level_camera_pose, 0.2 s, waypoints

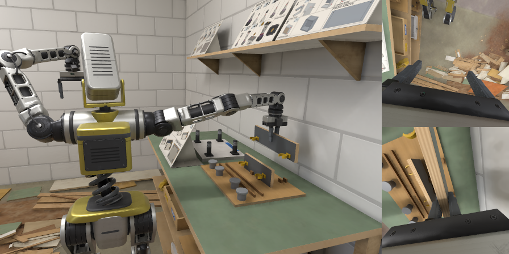R 419 333 1204, 0 100 0, 98 0 20, 16. L -573 125 1232, 0 100 0, -96 0 -28, 110. Base. Camera 1371, 0 22 98, 100 -1 0
R605583551500600500598500520016 L357531558500600500404500472110 B500500500

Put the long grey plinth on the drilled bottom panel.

R605583551500600500598500520000 B532500500
